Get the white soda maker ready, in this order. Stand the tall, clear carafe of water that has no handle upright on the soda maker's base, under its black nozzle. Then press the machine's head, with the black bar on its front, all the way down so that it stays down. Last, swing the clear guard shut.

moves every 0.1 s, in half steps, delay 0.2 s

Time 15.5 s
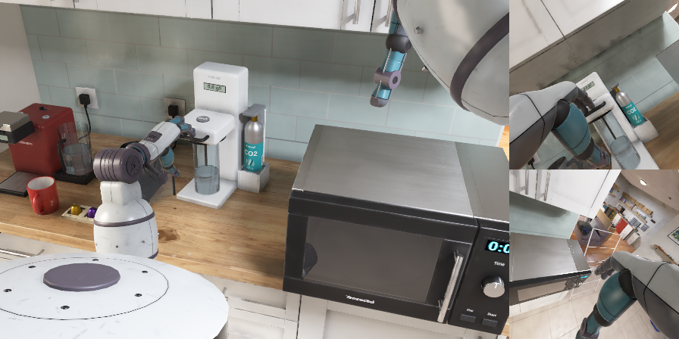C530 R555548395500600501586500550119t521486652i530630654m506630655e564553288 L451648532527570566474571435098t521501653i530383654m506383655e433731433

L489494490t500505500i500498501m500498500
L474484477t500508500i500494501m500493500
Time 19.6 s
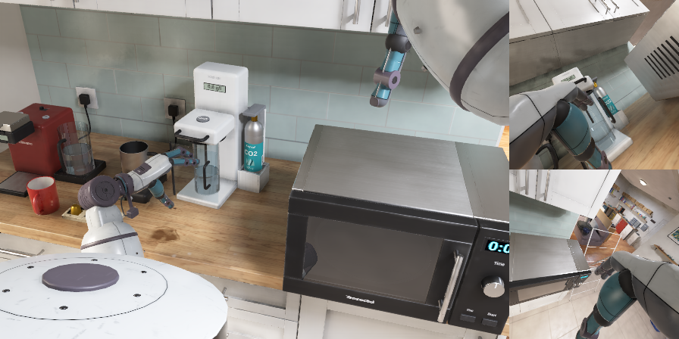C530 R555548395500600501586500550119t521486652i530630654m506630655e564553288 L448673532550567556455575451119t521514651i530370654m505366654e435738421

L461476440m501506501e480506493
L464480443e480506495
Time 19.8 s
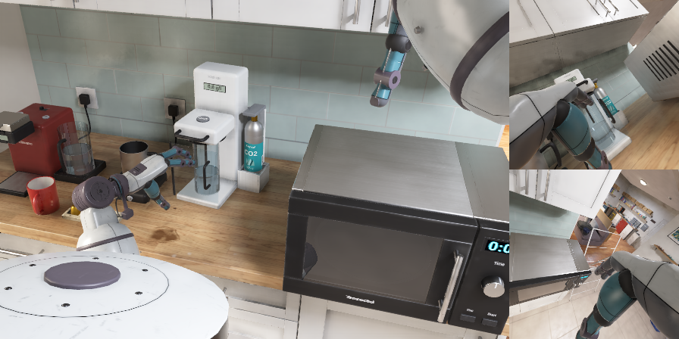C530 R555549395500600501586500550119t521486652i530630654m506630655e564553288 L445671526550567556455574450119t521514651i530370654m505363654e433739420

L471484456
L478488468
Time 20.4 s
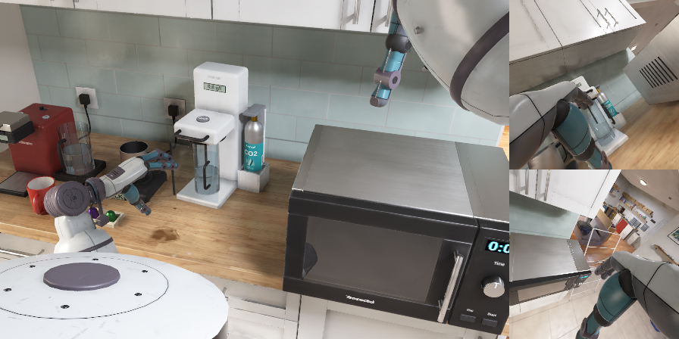C530 R555548395500600501586500550119t521486652i530630654m506630655e564553288 L437666514549567555455574450119t521514651i530370654m506369655e429740419

hold
hold
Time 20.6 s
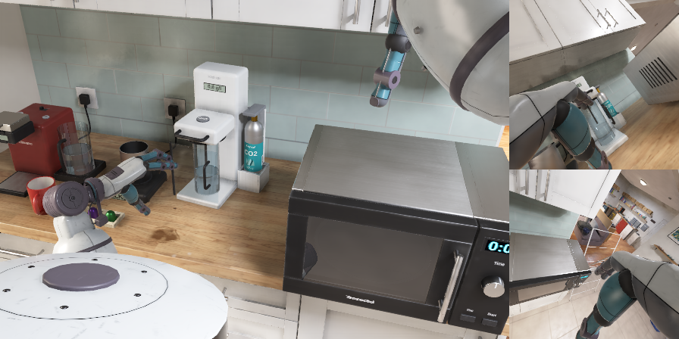C530 R555548395500600501586500550119t521486652i530630654m506630655e564553288 L437666514550567555455574450119t521514651i530370654m506369655e429740419

hold
hold
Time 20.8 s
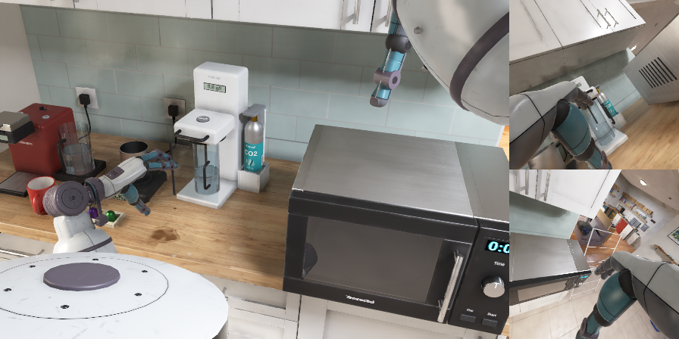C530 R555548395500600501586500550119t521486652i530630654m506630655e564553288 L437666514550567555455574450119t521514651i530370654m506369655e429740419

hold
hold
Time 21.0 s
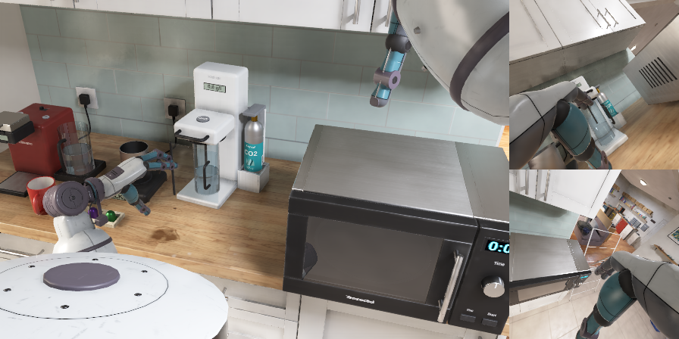C530 R555548395500600501586500550119t521486652i530630654m506630655e564553288 L437666514550567555455574450119t521514651i530370654m506369655e429740419

hold
hold
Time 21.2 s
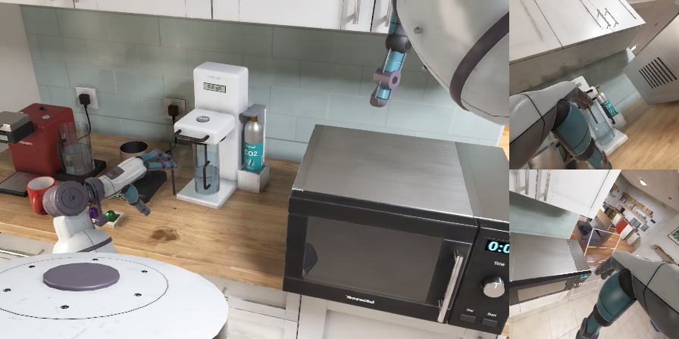C530 R555548395500600501586500550119t521486652i530630654m506630655e564553288 L437666514550567555455574450119t521514651i530370654m506369655e429740419

hold
hold
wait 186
done
